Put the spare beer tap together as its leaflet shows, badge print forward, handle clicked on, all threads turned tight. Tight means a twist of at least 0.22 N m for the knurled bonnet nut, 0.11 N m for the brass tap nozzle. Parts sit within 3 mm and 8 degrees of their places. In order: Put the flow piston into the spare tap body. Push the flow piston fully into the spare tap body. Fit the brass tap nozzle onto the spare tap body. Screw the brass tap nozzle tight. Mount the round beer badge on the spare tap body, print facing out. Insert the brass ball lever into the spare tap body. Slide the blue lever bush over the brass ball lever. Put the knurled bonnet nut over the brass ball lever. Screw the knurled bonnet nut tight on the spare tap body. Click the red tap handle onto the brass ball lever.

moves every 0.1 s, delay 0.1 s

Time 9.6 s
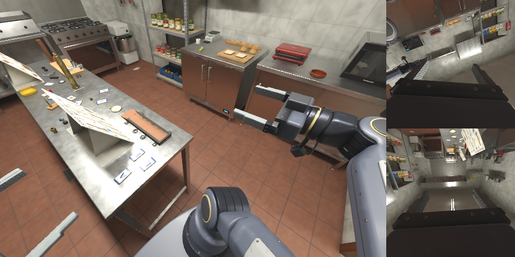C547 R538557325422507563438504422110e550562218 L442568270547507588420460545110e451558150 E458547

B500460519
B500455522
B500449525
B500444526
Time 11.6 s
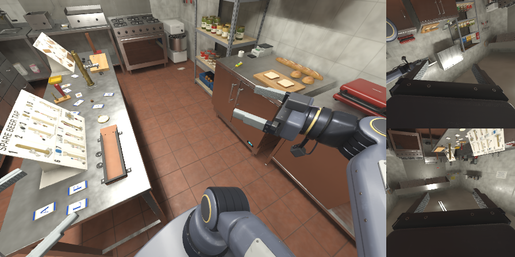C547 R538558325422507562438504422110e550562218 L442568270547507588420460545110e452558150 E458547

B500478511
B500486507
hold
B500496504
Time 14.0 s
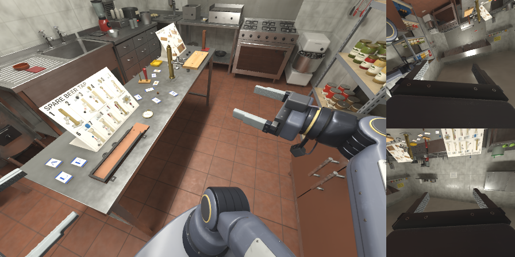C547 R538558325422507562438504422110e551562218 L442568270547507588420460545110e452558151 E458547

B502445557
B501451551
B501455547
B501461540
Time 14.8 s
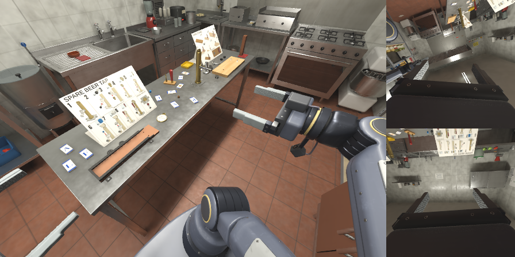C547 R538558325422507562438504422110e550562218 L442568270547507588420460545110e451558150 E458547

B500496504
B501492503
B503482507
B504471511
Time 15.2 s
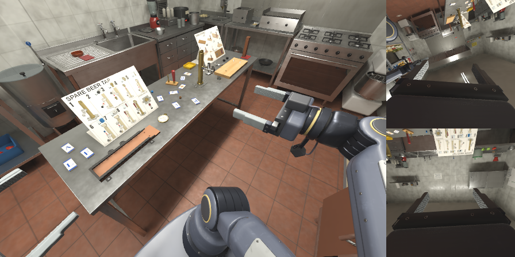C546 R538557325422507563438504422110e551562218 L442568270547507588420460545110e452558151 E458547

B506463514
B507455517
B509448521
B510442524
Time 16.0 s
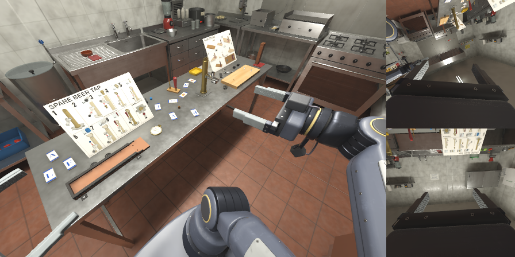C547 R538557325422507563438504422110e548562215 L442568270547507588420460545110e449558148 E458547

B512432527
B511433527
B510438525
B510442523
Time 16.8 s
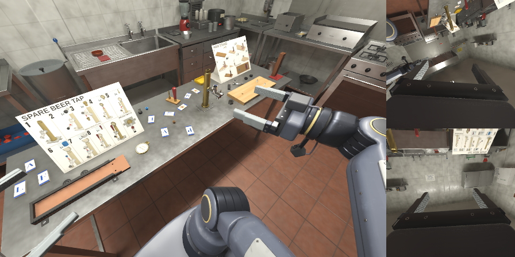C547 R538558325422507562438504422110e549562216 L442568270547507588420460545110e450558149 E458547

B503483508
B501493503
hold
hold
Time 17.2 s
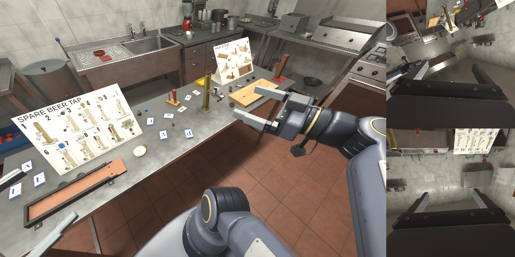C547 R538558325422507562438504422110e551562218 L442568270547507588420460545110e452558150 E458547

hold
hold
E501500
E516501
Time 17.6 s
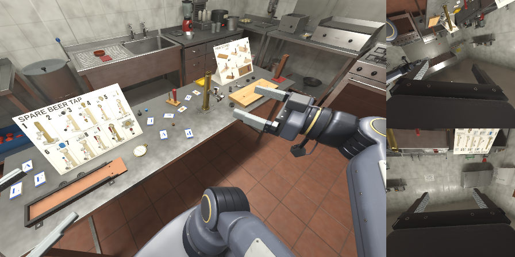C547 R538558325422507563438504422110e551562218 L442568270547507588420460545110e452558150 E458547

E544502
E578503
E607504
E621505
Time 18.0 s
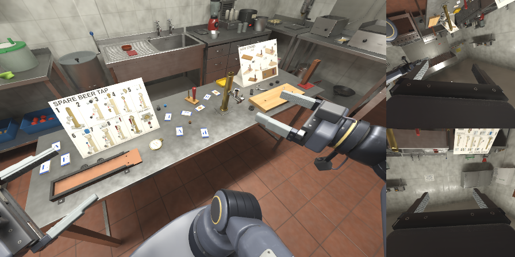C547 R557557316436507577423504436110e548562209 L452568282563507577431460560110e438558163 E470547

E615505
E594504
E559503
hold
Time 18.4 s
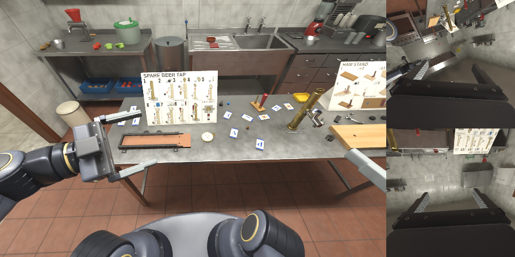C548 R591557284478507597403504477110e535562192 L482567300591507540465460585110e416557200 E496549

hold
hold
hold
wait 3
Re506510489
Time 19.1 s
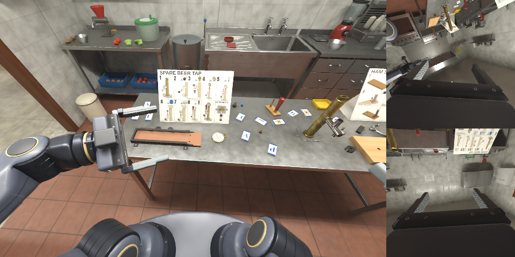C548 R595557278484507598401504484110e533562190 L487567302594507535471460587110e414557206 E500549

Re513520478
Re517525475
Re519526477
Re519525480
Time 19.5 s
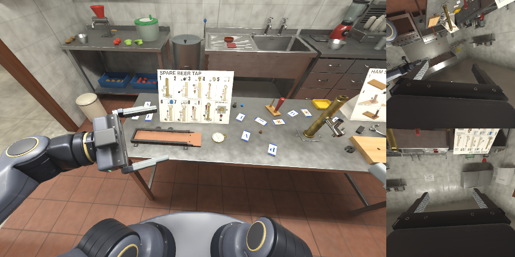C548 R595557278484507598401504483110e538568184 L487567302594507534471460587110e414557206 E500549

hold
hold
hold
hold
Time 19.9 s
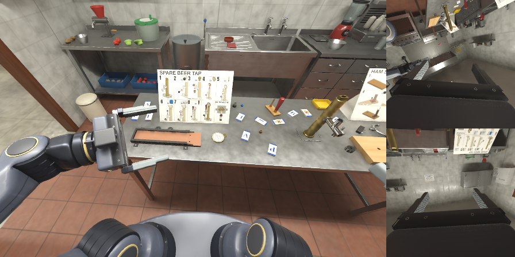C548 R595557278484507598401504484110e543575178 L487567302594507534471460587110e414557206 E500549

B501496500
B503488499
B505479498
B507470497
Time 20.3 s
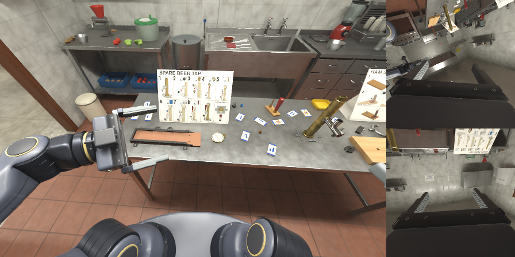C548 R595556278484507598401504484110e543574179 L487567302594507534471460587110e415557206 E500549

B508461497
B510453496
B511448496
B513442495
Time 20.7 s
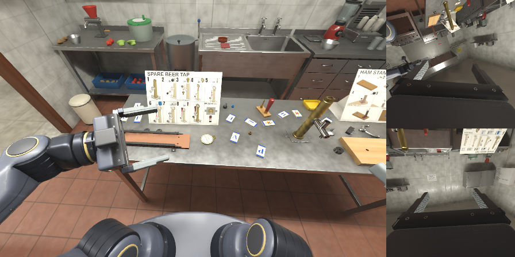C548 R595557278484507598401504484110e543574179 L487567302594507534471460587110e415557206 E500549

B514436495
B515434495
B515430494
B515430494
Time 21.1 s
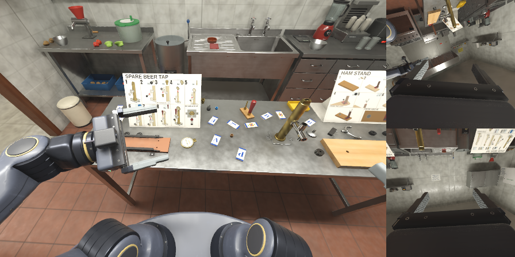C548 R595557278484507598401504484110e543574179 L487567302594507534471460587110e415557206 E500549

B515431494
B515433495
B514436495
B513439495
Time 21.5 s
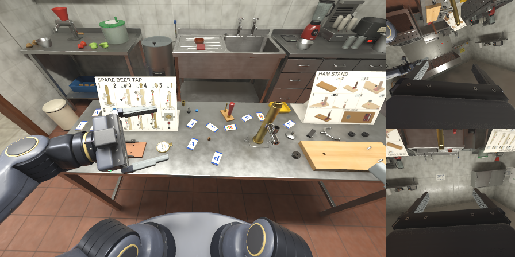C548 R595557278484507598401504483110e542574179 L487567302594507535471460587110e414557206 E500549

B512447495
B511451496
B509460497
B507468498
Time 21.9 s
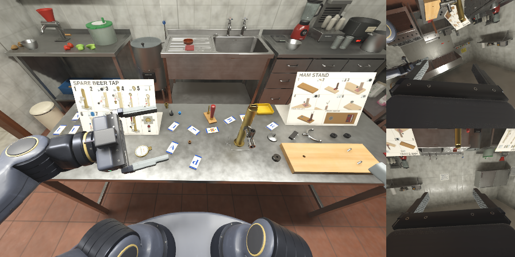C549 R595557278484507598401504483110e542574178 L487567302594507535471460587110e414557206 E500549

B505476498
B503486499
hold
hold
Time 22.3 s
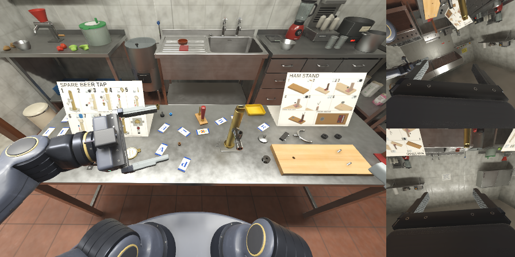C549 R595557278484507598401504483110e542574178 L487567302594507535471460587110e413557206 E500549

hold
hold
hold
hold
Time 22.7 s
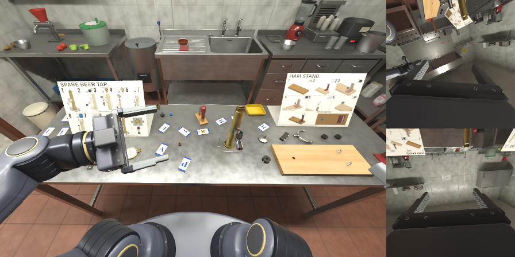C548 R595557278484507598401504484110e543574179 L487567302594507535471460587110e414557206 E500549

hold
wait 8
R500500502
hold
hold
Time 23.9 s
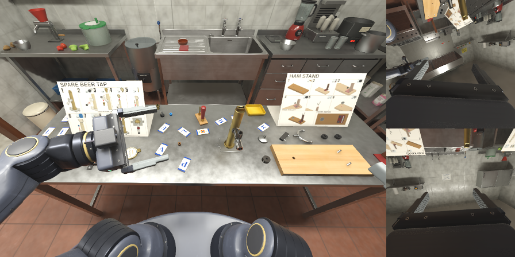C548 R595557279484507598401504484110e543574179 L487567302594507535471460587110e414557206 E500549

hold
R499501503500499496500 L499495502502499503460
R498503507499497491500 L496489504505497507460
R495505512498494485500 L493481506509495513460
R493507515498491480500 L491476509512494518460
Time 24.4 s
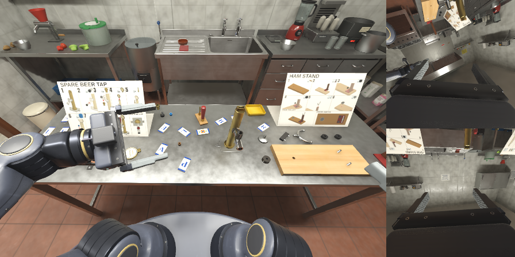C548 R594557280482509598402510482110e544574178 L486565302592510537471456585107e415557205 E500549

R492509517498490476500 L490479514514493520460
R492510518498490474500 L490486520515493521470
R492510519498490474500 L490501526515492522500
R492509519497490474500 L490512532515492522500
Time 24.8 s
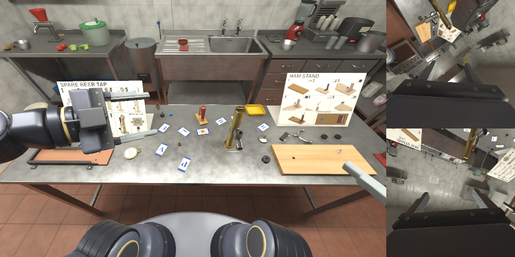C548 R590561287473520594417544467110e557573178 L481556309581529551481430569057e421554204 E500549

R492509519497490474500 L490519535515492522500
R492510519497490474500e523493506 L490522536515492522500
R492510518498489474500 L491522535515492522500
R493510518498489474500 L491521536515492522500
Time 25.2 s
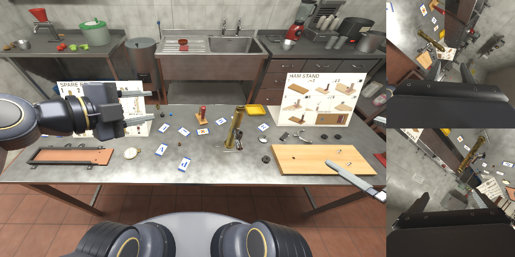C549 R587565294470533589441567455110e564570180 L478563321565539565498415553049e423551208 E500549

R494510518497490475500 L490522537513493522500
R493509518497490475500 L489525539511495522500
R493509518498490475500 L489528543507497521500
R493509518499489474500 L488531548503499521500
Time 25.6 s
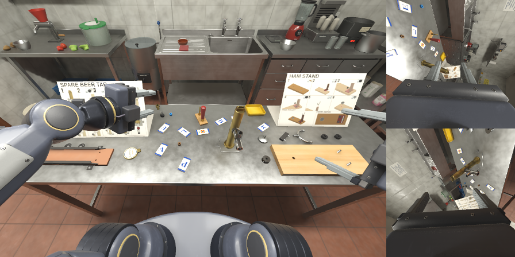C548 R584569302472548583478581446110e571566185 L473573337545543578523410537049e426545216 E500549

R493509518500487476500 L488534550500500520500
R493508517500485478500 L488535550499501520500
R494507515501485481500 L489534543498501518500
R494506513501485483500 L490533536498501516500
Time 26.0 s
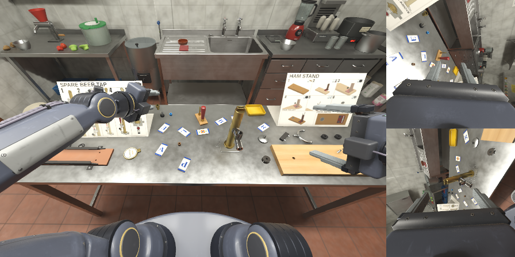C549 R581573309475557578518582446110e577561190 L469587358530553579549420535049e428537239 E500549

R494506512501484483500 L491536533498501516500e491505551
R494506513502483482500 L492543534498501518500e500506553
R493507515502482480500 L494549534499501520500e508507556
R493507516502482480500 L493550534499501521500
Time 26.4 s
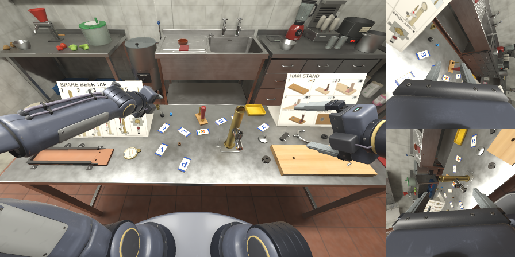C549 R579576315473563573551574456110e586559197 L465604373518562576568436536049e425539262 E500549

R493507515502482480500 L492550534498501521500
R494507515501482480500 L492550534498501521500
R494507515501481479500 L492550533499501521500
R493507515502481479500 L492551534499501521500
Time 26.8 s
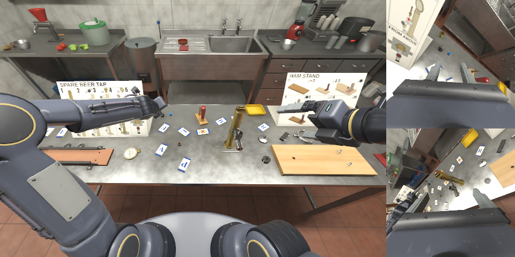C549 R576579321474569567580554476110e592555205 L462626388500567574585460536049e431544286 E500549

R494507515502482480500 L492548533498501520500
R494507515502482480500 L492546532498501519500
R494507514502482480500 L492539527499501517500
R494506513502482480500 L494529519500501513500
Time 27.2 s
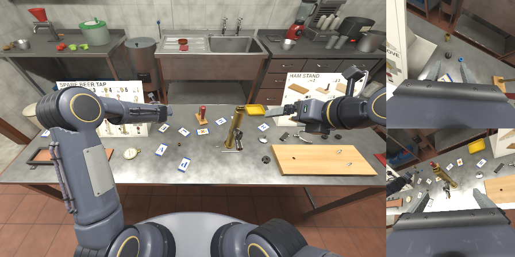C549 R573582328478575562596527502110e594550215 L459647402482567572593487535049e441557307 E500549

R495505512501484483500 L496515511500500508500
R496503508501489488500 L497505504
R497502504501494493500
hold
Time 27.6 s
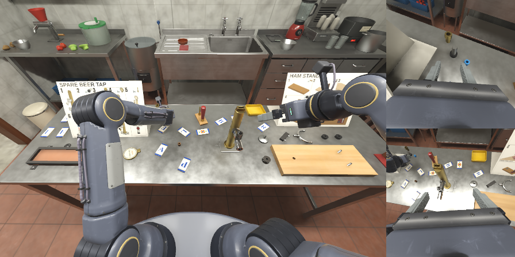C549 R571585334483579559597501525110e595547222 L458656408474564572594500534049e447564315 E500549

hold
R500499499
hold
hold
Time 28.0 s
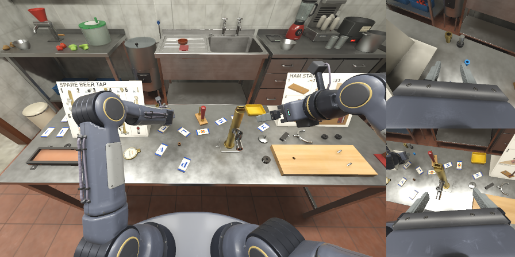C549 R571585334484579559596500527110e595547223 L458655408474564572594500534049e447564315 E500549

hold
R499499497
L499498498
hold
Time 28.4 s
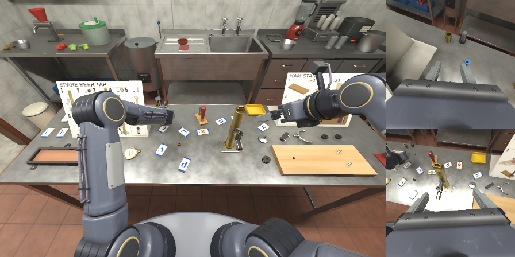C549 R571585334484579559596500526110e595547222 L458655408474564572594500534049e446564315 E500549

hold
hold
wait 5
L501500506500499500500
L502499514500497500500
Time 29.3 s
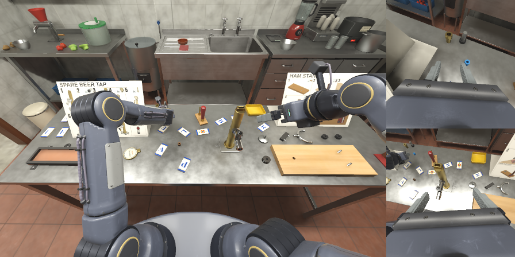C549 R571585334484579559596500526110e595547222 L458655408474564572594500534049e447565315 E500549

R499499499 L504499525500495500500
L506498534500493500500
L507498539500492500500
L506498537500493500500
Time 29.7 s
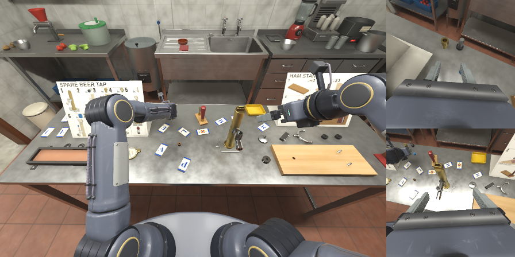C549 R571585334484579559596500526110e595547222 L460655420468565569591500542049e452574322 E500549

L504499528501495500500
L502499517501496500500
L501498508
hold
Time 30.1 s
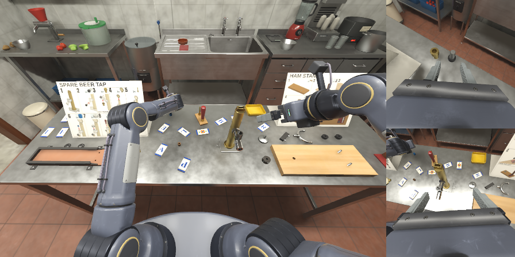C549 R571585334484579559596500526110e595547222 L461655430463565567587500549049e456583326 E500549

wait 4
L500499499
hold
hold
hold
L497503503500500500488
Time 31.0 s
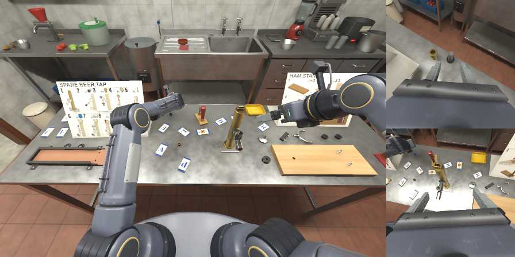C549 R571585334484579559596500526110e595547222 L462655431463564567587500549049e456583327 E500549

L495507508
L493512512
L493512513
L493512512
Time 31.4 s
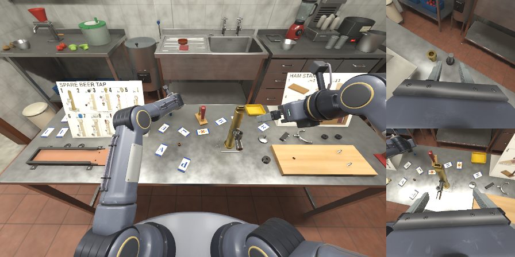C549 R571585334484579559596500526110e595547222 L460658435463564567587500549036e456588328 E500549

L493511511
L494509509
L496506506
L498502502
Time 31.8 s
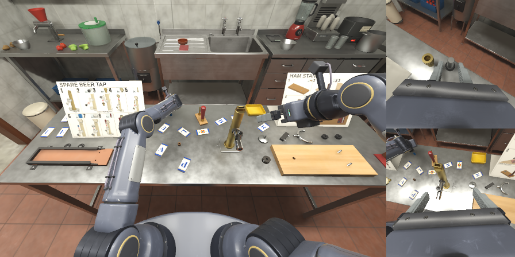C549 R571585334484579559596500526110e595547222 L457663440462564567587500549037e457596331 E500549

hold
L499499499
hold
L499499499500500500463
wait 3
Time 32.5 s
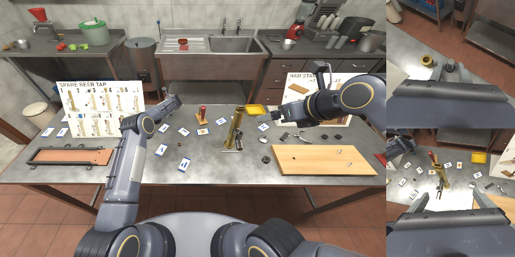C549 R571585334484579559596500526110e595547222 L457664441463564567587500549037e457598331 E500549

hold
hold
hold
hold
L500494498
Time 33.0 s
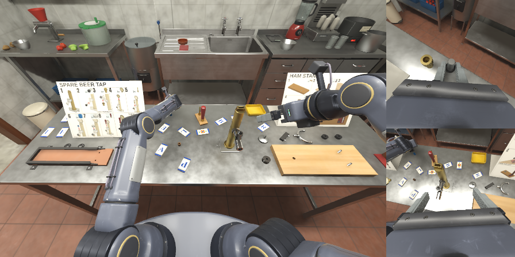C549 R571585334484579559596500526110e595547222 L457664441463564567587500549023e457598331 E500549

L501487497
L503476491499501499500
L506469484497503498500
L510463473493505496500e481461487
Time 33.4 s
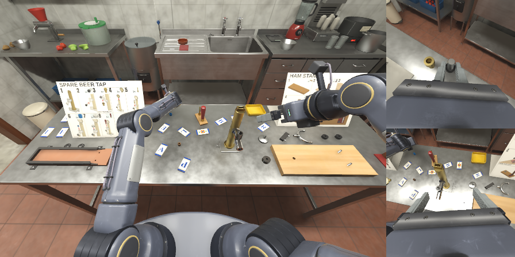C549 R571585334484579559596500526110e595547222 L458657438464565567588500548023e456593330 E500549

L514462463489506495500
L516460457487508493500
L518460453486509492500
L518460452486509492500
